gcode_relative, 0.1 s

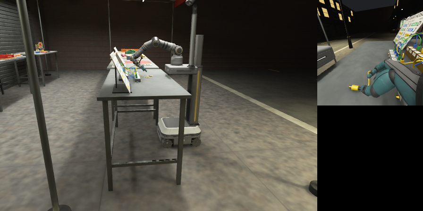R 407 54 883, -74 9 -67, 13 99 -1, 13, tips 13 21 104, 13 58 105, 6 36 62. Base. Camera 610 2263 1203, -15 -94 -31, -99 15 2

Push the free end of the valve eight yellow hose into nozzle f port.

G91 G1 X-1.1 Y1.0 Z-3.3 A0.0 B0.0 C0.0 S13.3
